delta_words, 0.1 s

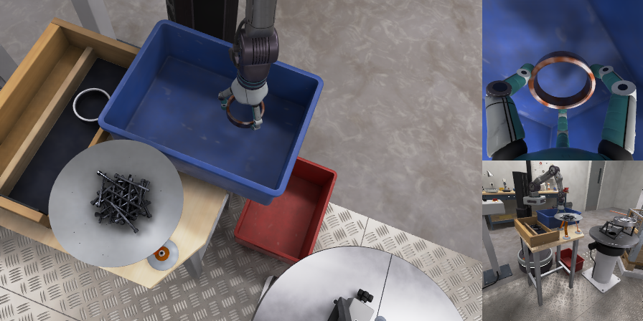R 67 797 435, -1 100 0, 99 1 -11, 80, tips 0 -48 123, 40 23 123, -40 23 123. Camera 1647, 7 93 36, 100 -7 0

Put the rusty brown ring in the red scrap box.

R right 8 up 47 away 3 tipaway 0 close 15t500521498i468482491m532482491
